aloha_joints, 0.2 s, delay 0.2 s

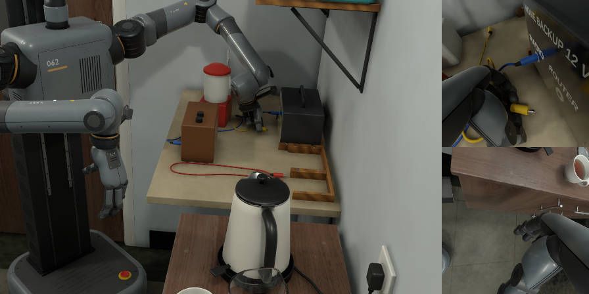R joints 72 63 -61 93 -97 97 -144, 502 -170 106, -55 -18 -82, 83 4 -56, 96, tips 17 -13 122, 29 106 124, 6 107 124, -18 107 121. L joints 73 107 -99 105 -107 80 -16, 394 533 1, 32 13 -94, 73 -66 16, 9, tips 17 -29 108, 25 -64 110, 6 -44 75, -13 -40 67. Torso joints 578. Base. Camera 1423 -714 798, -61 63 -48, 70 71 5
[1.277, 1.860, -1.721, 1.841, -1.863, 1.402, -0.281, 0.09, 0.017, -0.029, 0.108, 0.025, -0.064, 0.110, 0.006, -0.044, 0.075, -0.013, -0.040, 0.067, 1.258, 1.100, -1.069, 1.621, -1.691, 1.685, -2.514, 1.00, 0.017, -0.013, 0.122, 0.029, 0.106, 0.124, 0.006, 0.107, 0.124, -0.018, 0.107, 0.121, 0.578, 0.000, 0.000, 0.000]

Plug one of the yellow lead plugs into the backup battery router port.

[1.276, 1.859, -1.721, 1.841, -1.860, 1.396, -0.282, 0.04, 0.017, -0.030, 0.108, 0.025, -0.060, 0.109, 0.006, -0.043, 0.074, -0.013, -0.040, 0.067, 1.258, 1.099, -1.069, 1.620, -1.691, 1.686, -2.514, 1.00, 0.017, -0.013, 0.122, 0.029, 0.106, 0.124, 0.006, 0.107, 0.124, -0.018, 0.107, 0.122, 0.578, 0.000, 0.000, -0.001]
